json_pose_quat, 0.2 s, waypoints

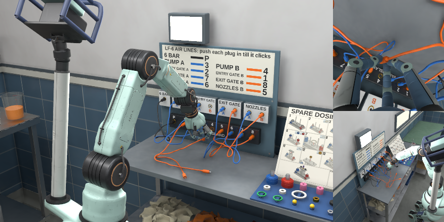R 562 83 975, 46 2 -89, -16 98 -7, 6, tips 0 -23 145, 3 1 147, -6 -1 148. Base. Camera -728 -995 1677, 67 67 -32, 70 -71 -3
{"arm": {"position": [0.562, 0.083, 0.975], "rotation": [0.236, -0.087, 0.968, -0.013], "gripper": 0.006, "thumb": [0.000, -0.023, 0.145], "index": [0.003, 0.001, 0.147], "middle": [-0.006, -0.001, 0.148]}, "base": [0.000, 0.000, 0.000]}

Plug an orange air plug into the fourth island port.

{"arm": {"position": [0.600, 0.117, 0.975], "rotation": [0.270, -0.155, 0.950, 0.004], "gripper": 0.045, "thumb": [0.000, 0.009, 0.125], "index": [-0.036, -0.021, 0.102], "middle": [0.037, -0.021, 0.101]}}
